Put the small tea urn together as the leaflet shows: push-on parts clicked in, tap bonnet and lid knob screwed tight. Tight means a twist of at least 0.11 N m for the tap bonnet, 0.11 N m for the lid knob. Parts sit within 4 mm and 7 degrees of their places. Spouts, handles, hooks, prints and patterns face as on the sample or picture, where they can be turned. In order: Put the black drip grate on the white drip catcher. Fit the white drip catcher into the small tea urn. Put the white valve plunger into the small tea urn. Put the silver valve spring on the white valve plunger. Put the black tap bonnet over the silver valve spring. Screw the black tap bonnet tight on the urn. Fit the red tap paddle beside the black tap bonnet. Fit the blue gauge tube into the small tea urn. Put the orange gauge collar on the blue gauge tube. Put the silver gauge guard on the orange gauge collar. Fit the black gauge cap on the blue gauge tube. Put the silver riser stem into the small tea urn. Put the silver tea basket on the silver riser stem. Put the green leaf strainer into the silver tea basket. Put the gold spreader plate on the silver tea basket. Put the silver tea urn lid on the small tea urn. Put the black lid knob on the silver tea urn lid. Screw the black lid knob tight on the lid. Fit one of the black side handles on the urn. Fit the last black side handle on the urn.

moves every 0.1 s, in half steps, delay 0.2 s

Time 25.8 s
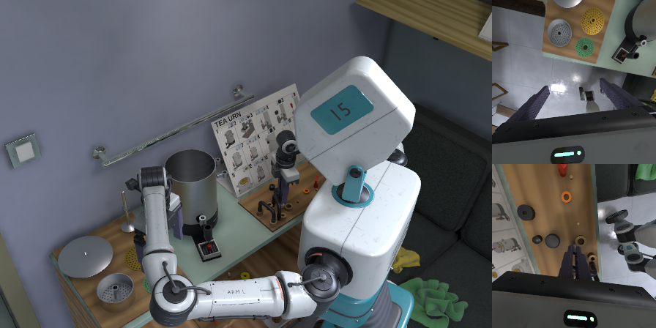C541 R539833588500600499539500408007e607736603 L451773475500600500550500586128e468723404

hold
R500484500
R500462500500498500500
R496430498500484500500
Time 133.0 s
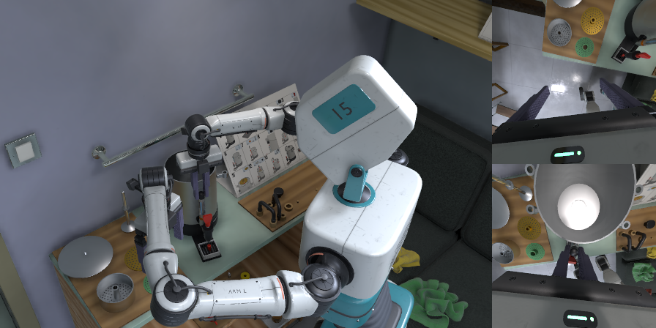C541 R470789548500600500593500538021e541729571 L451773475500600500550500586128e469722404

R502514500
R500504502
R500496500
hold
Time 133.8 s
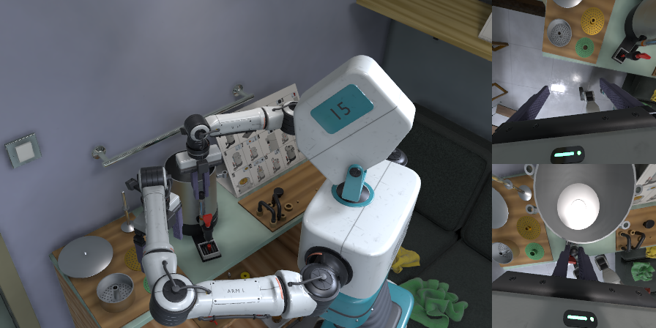C541 R470789548501600500592499538021e541729571 L451773475500600500550500586128e469722404

hold
hold
hold
R500500500500500500512
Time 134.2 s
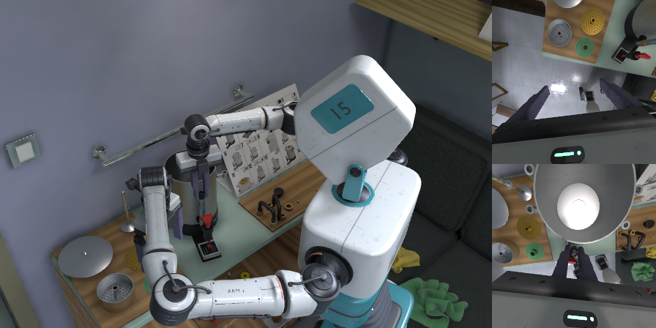C541 R470789548500600500593500538021e541729571 L451773475500600500550500586128e469722404

hold
hold
hold
hold
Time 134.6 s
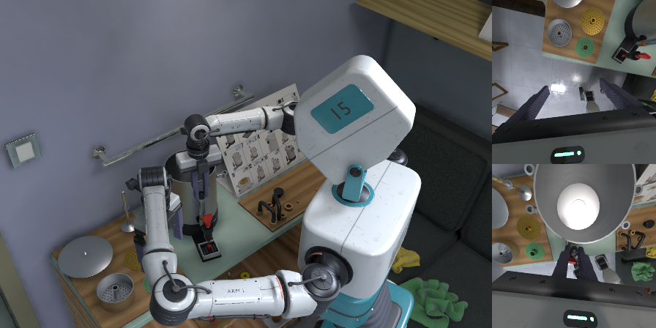C541 R470789548500600500593500538022e541729571 L451773475500600500550500586128e469722404

hold
hold
hold
R502484500
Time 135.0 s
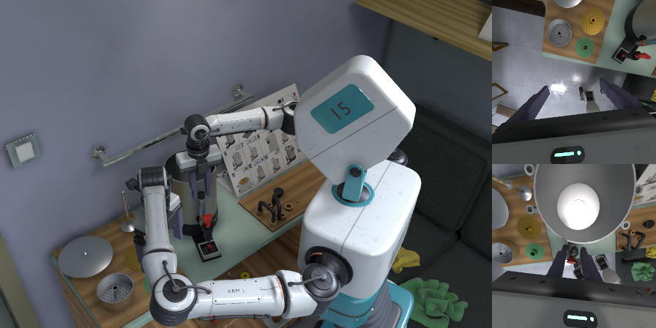C541 R470789548500600500593500538033e541729571 L451773475500600500550500586128e469722404

R500466500
R500446500
R500436500
R500444500
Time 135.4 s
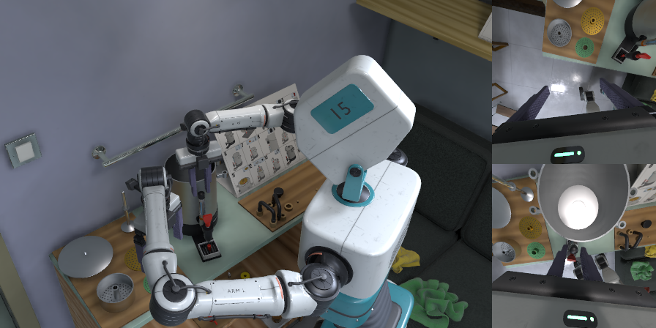C541 R470784548500600500593500538033e541727571 L451773475500600500550500586128e469722404

R500464498
R500484500
hold
hold
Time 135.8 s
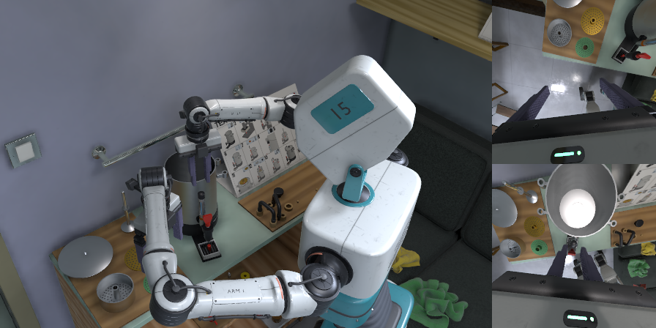C541 R471774548500600500593500538033e541722569 L451773475500600500550500586128e469722404

hold
B500500497
B502500490
B504500478
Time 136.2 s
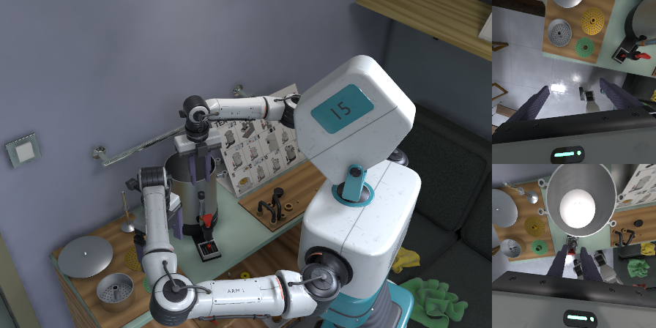C541 R471774548500600500593500538033e541721568 L451773475500600500550500586128e469722404

R502500502 B505500466
R502500504 L500500504 B507500456
B509499447
B510499439
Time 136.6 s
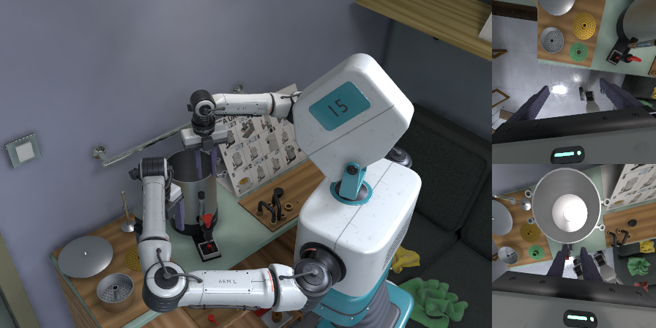C541 R476774557501600500595499530033e546721572 L450773486500600500557500582128e464722412

R502502502 B510499432
L502500502 B511500427
B512500424
B512499423
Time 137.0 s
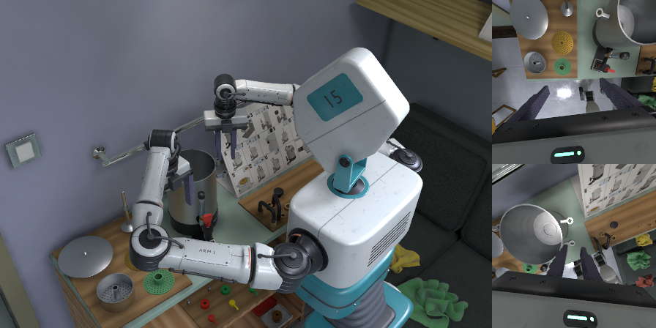C541 R492774580500600500599500512033e563721580 L453773515500600500572500570128e452722437

B512499423
B512499425
B511499430
B510499436
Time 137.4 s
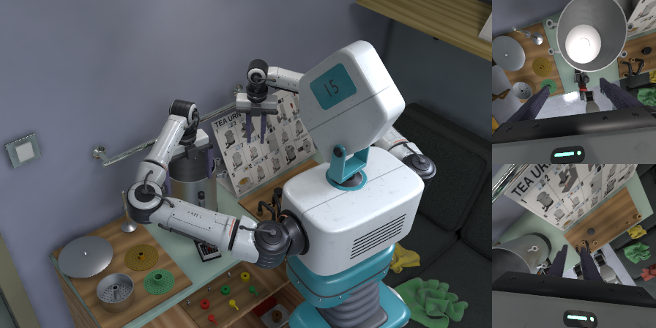C541 R517774601500600500599500488033e586721585 L464773548500600500586500551128e445722472

B509500442
B508500450
R498500500 L498500498 B506500460
B505500472
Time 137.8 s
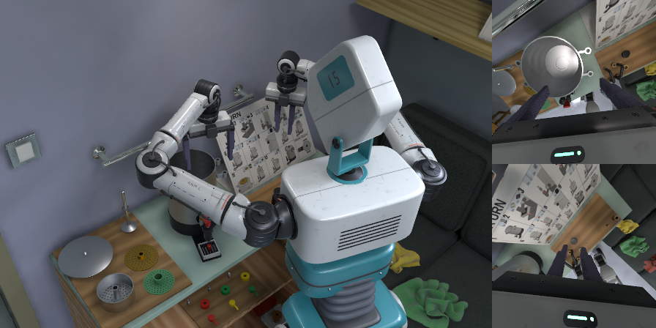C541 R540774614500600500595500469033e606721585 L478773572500600500594500534128e445722503

R498498498 B503500483
R496500498 L496500498
hold
hold
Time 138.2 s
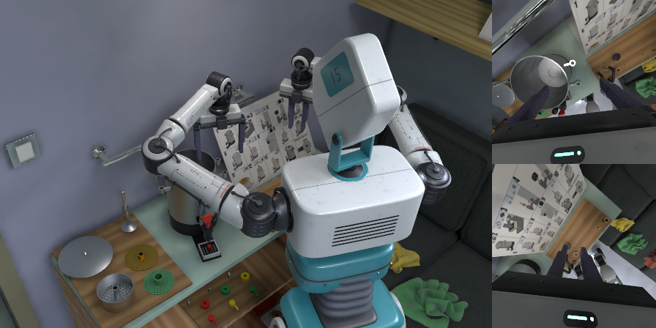C541 R550774618500600500593500462033e615721583 L485773580500600500596500526128e447722517

hold
hold
R506488497 L494490499506494503500
R520474488 L481478494512488503500
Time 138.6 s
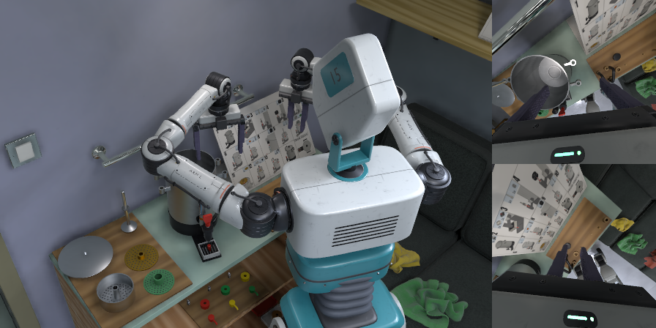C541 R549774618500600500593500462033e614721583 L484773580500600500596500526128e447722516

R547468473 L454476478517482506500
R575470459e595474501 L426482465519480506460
R595478447e615476495 L407488455517480506460
R604488440e622492488 L397496448515484508460
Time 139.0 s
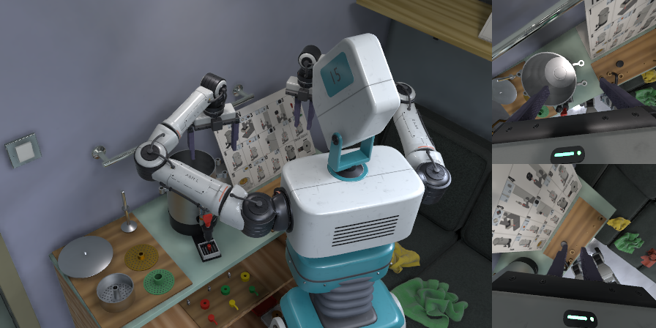C541 R557769614500600500593500462033e621720584 L477769577496599510593500536128e444722510

R606496440 L396506445513486508460
R608500440 L395510447511486507460
R608504440 L395514447511486507460
R606508440 L395518449511484509461
